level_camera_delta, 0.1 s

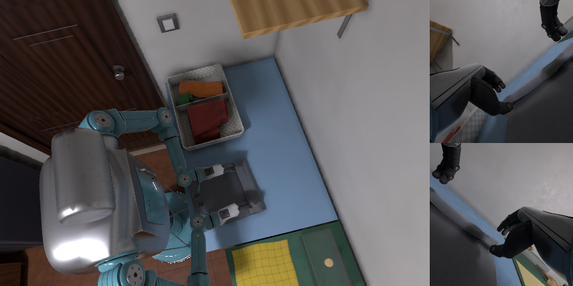R 41 1183 158, 63 75 21, 71 -66 24, 38, tips 15 21 124, 21 73 126, 4 73 125. L -19 1183 327, 62 75 22, -71 66 -24, 38, tips 15 -20 124, 21 -73 125, 4 -73 125. Base. Camera 2044, -7 93 37, 100 7 0

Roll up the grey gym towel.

R500496500495500515501t500500500i500500500m500500500 L501495500495500515501t500500500i500500500m500500500 B500500500
